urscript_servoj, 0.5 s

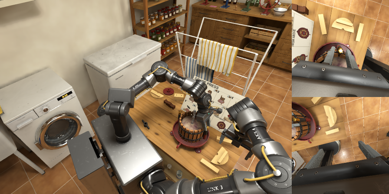R joints 139 34 -116 108 -83 39 -35, 469 -271 1101, 0 0 -100, 21 -98 0, 110. L joints 112 2 -105 84 -58 21 -77, 553 -61 978, 7 -32 -94, -97 -24 1, 34. Torso joints 649. Base. Camera -53 -415 1825, 36 64 -68, 84 -53 -6
servoj([2.4256, 0.5893, -2.0184, 1.8843, -1.4415, 0.6771, -0.6061]) # right
rq_move(0) # right
servoj([1.9567, 0.0419, -1.8246, 1.4637, -1.0185, 0.3709, -1.3506]) # left
rq_move(175) # left
set_torso([0.649])
set_base([0.000, 0.000, 0.0000])

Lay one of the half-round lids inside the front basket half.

servoj([2.4248, 0.5864, -2.0185, 1.8818, -1.4416, 0.6778, -0.6063]) # right
servoj([2.0985, 0.0944, -1.7880, 1.4222, -1.1658, 0.4833, -1.2275]) # left
set_base([0.000, 0.000, 0.0001])
